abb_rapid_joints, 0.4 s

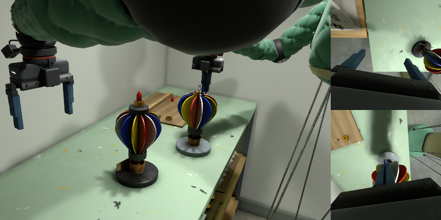R joints 45 33 -70 124 55 -103 158, 535 -30 232, -1 0 -100, -98 -20 1, 3. L joints -3 80 -9 111 76 -82 23, 579 621 291, 0 0 -100, 0 -100 0, 110. Torso joints 927. Base. Camera 14 948 547, 55 -76 -35, -80 -60 6
T_ROB_R: MoveAbsJ [44.7,33.5,-69.9,124.0,54.6,-103.1,158.0], vmax, fine, tool0;
T_ROB_R: g_MoveTo 3.0;
T_ROB_L: MoveAbsJ [-3.1,80.3,-8.9,111.4,76.4,-82.5,22.6], vmax, fine, tool0;
T_ROB_L: g_MoveTo 110.0;
Set_torso [927.4];
Set_base [0.0,0.0,0.0];

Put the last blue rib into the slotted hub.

T_ROB_R: MoveAbsJ [44.4,33.3,-70.2,123.9,53.8,-102.6,158.0], vmax, fine, tool0;
T_ROB_R: g_MoveTo 0.1;
T_ROB_L: MoveAbsJ [-3.2,80.4,-8.8,111.4,76.5,-82.4,22.6], vmax, fine, tool0;
